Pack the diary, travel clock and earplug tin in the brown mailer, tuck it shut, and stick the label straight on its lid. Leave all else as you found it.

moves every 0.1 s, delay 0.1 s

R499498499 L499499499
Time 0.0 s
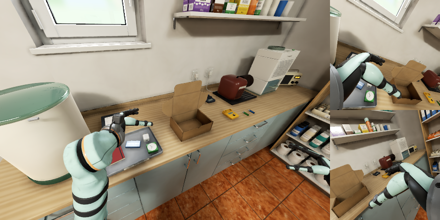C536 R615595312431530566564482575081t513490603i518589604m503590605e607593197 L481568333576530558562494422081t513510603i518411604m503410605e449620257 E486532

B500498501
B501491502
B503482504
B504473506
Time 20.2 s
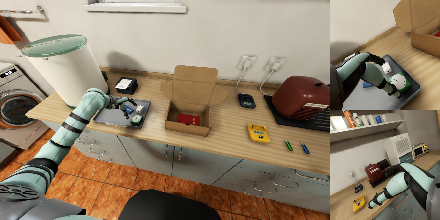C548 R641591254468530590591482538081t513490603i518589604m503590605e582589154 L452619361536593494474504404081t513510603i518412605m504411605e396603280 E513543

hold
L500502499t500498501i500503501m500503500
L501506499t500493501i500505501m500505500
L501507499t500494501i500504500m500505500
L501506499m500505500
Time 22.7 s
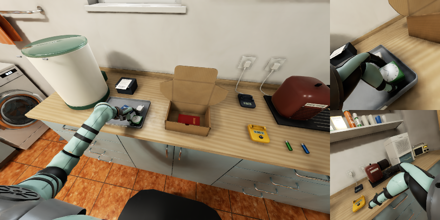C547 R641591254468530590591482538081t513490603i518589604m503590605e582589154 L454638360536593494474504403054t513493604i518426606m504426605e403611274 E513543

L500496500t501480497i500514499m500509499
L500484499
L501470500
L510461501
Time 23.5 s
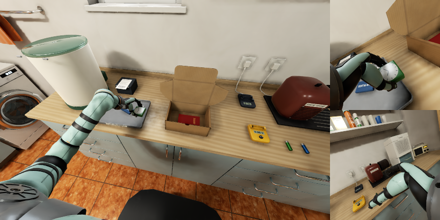C547 R641591254469530590591482538081t513490603i518589604m503590605e583589154 L463619361536593494476503403053t513492604i518427605m504426605e402605284 E513543

L550482502500499499500e532500525
L550487501500498499500
L551491499
L552495498
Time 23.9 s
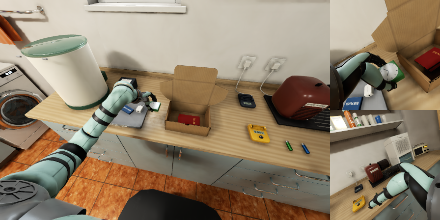C548 R641591254469530590591482538081t513490603i518589604m503590605e582589154 L488611362537593495479503402053t513492604i518427605m504426605e420604297 E513543

L552499497
L550502497501499500500
L546502496
L535501497
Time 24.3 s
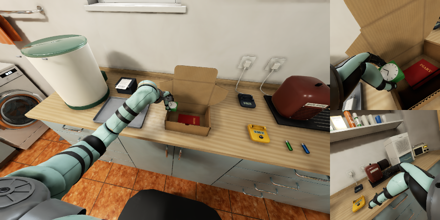C548 R641591254469530590591482538081t513490603i518589604m503590605e582589154 L511612361536593496480504402053t513492604i518427605m504426605e437604302 E513543

L522501498
L509500498
L501499499
hold
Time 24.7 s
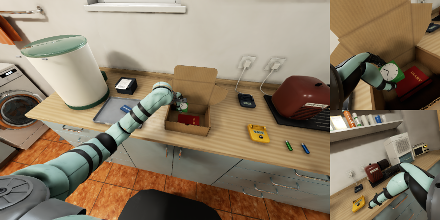C548 R641591254468530590591482538081t513490603i518589604m503590605e582589154 L519612360536593496480504402053t513492604i518427605m504426605e441604303 E513543

hold
L498514499500499499500t502480497i499513499
L498531500
L498539500
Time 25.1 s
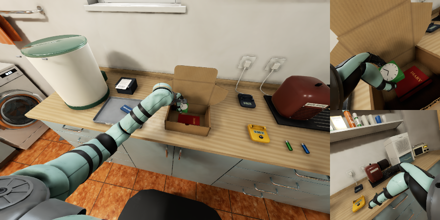C548 R641591254468530590591482538081t513490603i518589604m503590605e582589154 L520617360537593496481504402053t513492604i518427605m504427605e441606300 E513543

L498540499
L498532499
L498520499
L499509499
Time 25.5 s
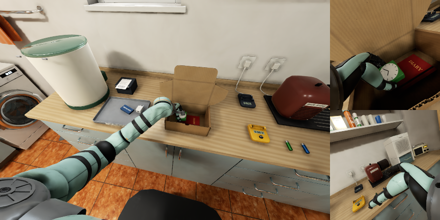C548 R641591254468530590591482538081t513490603i518589604m503590605e582589154 L519633360537593496481504402053t514492604i517427605m503427605e440610296 E513543

hold
hold
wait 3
L498498500
hold
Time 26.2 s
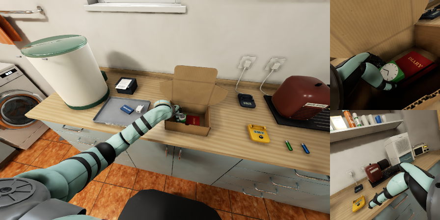C548 R641591254468530590591482538081t513490603i518589604m503590605e582589154 L520635360537593496481504402053t514492604i517427605m503427605e440610296 E513543

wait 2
Lt500490500i500506500m500504500
L499499499t501500500i500501500m500501500
Lt500501500i500499500m500499500
L499497499t500501500i500498500m500498500
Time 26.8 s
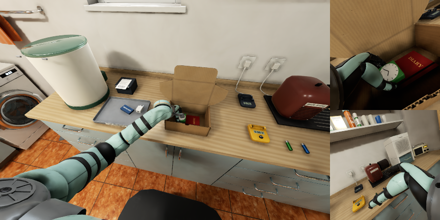C548 R641591254468530590591482538081t513490603i518589604m503590605e582589154 L519635360537593497481504402056t514495604i517426605m503426605e439610296 E513543

Lt500501500i500497500m500497500
L498497500t500502500i500497500m500497500
L498496500t500507500i500494500m500494500
L499494500t499506500i500497500m500497500
